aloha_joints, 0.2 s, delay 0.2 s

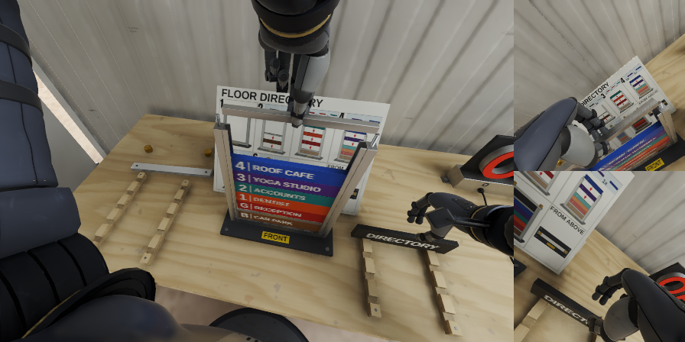R joints 93 68 -102 134 51 -64 66, 453 -215 105, 0 0 -100, 98 19 0, 24, tips 15 27 124, 24 66 125, 6 67 125, -10 40 66, -21 39 60. L joints 137 33 -89 123 101 -96 98, 382 77 367, -1 0 -100, -99 -16 1, 6, tips 15 -34 124, 23 -56 125, 5 -55 125, -9 -35 64, -21 -40 52. Torso joints 577. Base. Head 23 50. Camera 121 30 544, 59 25 -76, 39 -92 0
[2.386, 0.571, -1.559, 2.147, 1.762, -1.672, 1.709, 0.07, 0.015, -0.034, 0.124, 0.023, -0.056, 0.125, 0.005, -0.055, 0.125, -0.009, -0.035, 0.064, -0.021, -0.040, 0.052, 1.632, 1.184, -1.783, 2.342, 0.892, -1.114, 1.145, 0.25, 0.015, 0.027, 0.124, 0.024, 0.066, 0.125, 0.006, 0.067, 0.125, -0.010, 0.040, 0.066, -0.021, 0.039, 0.060, 0.577, 0.000, 0.000, 0.000, 0.402, 0.868]

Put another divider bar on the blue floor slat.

[2.351, 0.596, -1.573, 2.210, 1.716, -1.637, 1.739, 0.00, 0.018, -0.057, 0.115, 0.021, -0.044, 0.120, 0.005, -0.045, 0.120, -0.009, -0.035, 0.064, -0.021, -0.040, 0.052, 1.632, 1.185, -1.783, 2.342, 0.892, -1.114, 1.145, 0.25, 0.015, 0.027, 0.124, 0.024, 0.066, 0.125, 0.006, 0.067, 0.125, -0.010, 0.040, 0.066, -0.021, 0.039, 0.060, 0.577, 0.000, 0.000, 0.000, 0.401, 0.868]
